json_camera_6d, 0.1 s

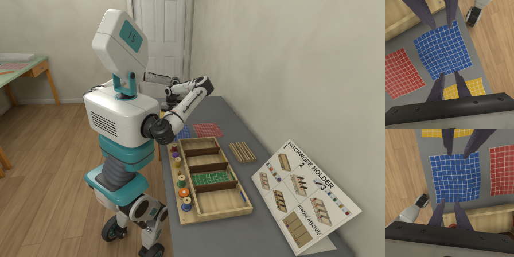R -143 -16 1346, -5 84 54, 100 8 -4, 31. L -131 -95 1471, -5 85 53, -100 -8 5, 31. Base. Camera 803, 7 -84 -53
{"right": {"position": [-0.143, -0.016, 1.346], "rotation": [0.080, -0.531, 0.843, 0.996, 0.081, -0.043], "gripper": 0.031}, "left": {"position": [-0.131, -0.095, 1.471], "rotation": [-0.084, 0.527, -0.846, -0.995, -0.085, 0.046], "gripper": 0.031}, "base": [0.000, 0.000, 0.000]}

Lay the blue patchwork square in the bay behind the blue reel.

{"right": {"position": [-0.128, -0.006, 1.353], "rotation": [-0.025, -0.535, 0.844, 0.998, 0.035, 0.051], "gripper": 0.038}, "left": {"position": [-0.132, -0.086, 1.479], "rotation": [0.020, 0.538, -0.843, -0.998, -0.036, -0.047], "gripper": 0.038}, "base": [0.000, 0.000, 0.000]}
